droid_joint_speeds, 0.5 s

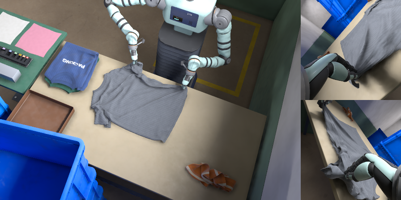R joints 23 75 -50 133 45 -58 65, 358 -233 871, 0 0 -100, 90 43 0, 0, tips 11 33 105, 18 39 105, 4 41 105. L joints 14 24 -28 124 39 -109 75, 409 153 873, 0 0 -100, -100 0 0, 0, tips 13 -32 105, 18 -44 106, 5 -43 103. Torso joints 293. Base. Camera 1520 261 2671, -45 -14 -88, -37 93 5

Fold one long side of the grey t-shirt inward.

[-0.13, 0.47, -0.06, 0.08, 0.03, 0.70, -0.61, 1.00, 0.000, 0.000, 0.000, 0.000, 0.000, 0.000, 0.000, 0.000, 0.000, -0.10, 0.03, -0.05, 0.05, -0.09, 0.07, 0.01, 1.00, 0.000, 0.000, 0.000, 0.000, 0.000, 0.000, 0.000, 0.000, 0.000, 0.000, 0.000, 0.000, 0.000]
